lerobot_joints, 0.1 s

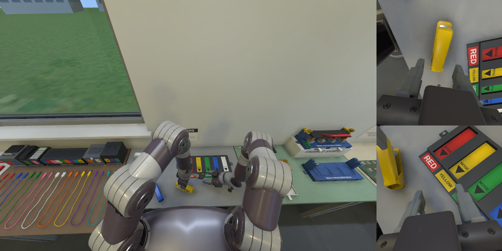R joints 20 48 48 97 -69 -50 -19, 370 -135 63, 36 63 -69, 88 -48 2, 56. L joints -35 37 30 108 -2 5 104, 321 6 104, 1 0 -100, 92 -38 0, 52. Torso joints 792. Base. Camera 24 -5 891, 71 -2 -70, -3 -100 0
{"right_j1.pos": 20.3, "right_j2.pos": 47.9, "right_j3.pos": 48.0, "right_j4.pos": 97.4, "right_j5.pos": -69.0, "right_j6.pos": -49.5, "right_j7.pos": -18.6, "right_grip.pos": 60, "left_j1.pos": -35.1, "left_j2.pos": 36.8, "left_j3.pos": 29.5, "left_j4.pos": 108.1, "left_j5.pos": -1.9, "left_j6.pos": 5.3, "left_j7.pos": 104.4, "left_grip.pos": 55, "t1.pos": 791.6, "forward.pos": 0.0, "left.pos": 0.0, "turn_left.pos": 0.0}

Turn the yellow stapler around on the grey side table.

{"right_j1.pos": 21.6, "right_j2.pos": 54.5, "right_j3.pos": 45.2, "right_j4.pos": 93.7, "right_j5.pos": -84.7, "right_j6.pos": -46.2, "right_j7.pos": -19.5, "right_grip.pos": 60, "left_j1.pos": -35.0, "left_j2.pos": 36.8, "left_j3.pos": 29.5, "left_j4.pos": 108.1, "left_j5.pos": -1.7, "left_j6.pos": 5.3, "left_j7.pos": 104.2, "left_grip.pos": 55, "t1.pos": 791.6, "forward.pos": -0.2, "left.pos": 0.0, "turn_left.pos": 0.0}
